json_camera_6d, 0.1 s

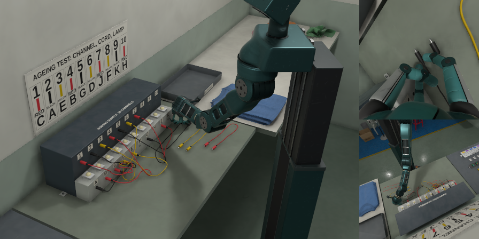R 7 3 2253, -1 55 83, -5 83 -55, 27, tips 0 29 107, 16 9 152, -16 9 153. Base. Camera 2009, 3 -84 -53
{"arm": {"position": [0.007, 0.003, 2.253], "rotation": [0.999, 0.048, -0.023, -0.052, 0.833, -0.551], "gripper": 0.027, "thumb": [0.000, 0.029, 0.107], "index": [0.016, 0.009, 0.152], "middle": [-0.016, 0.009, 0.153]}, "base": [0.000, 0.000, 0.000]}

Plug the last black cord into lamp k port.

{"arm": {"position": [0.006, 0.010, 2.258], "rotation": [0.999, 0.043, -0.015, -0.044, 0.833, -0.552], "gripper": 0.027, "thumb": [0.000, 0.029, 0.106], "index": [0.016, 0.009, 0.152], "middle": [-0.016, 0.009, 0.153]}, "base": [0.000, 0.000, 0.000]}
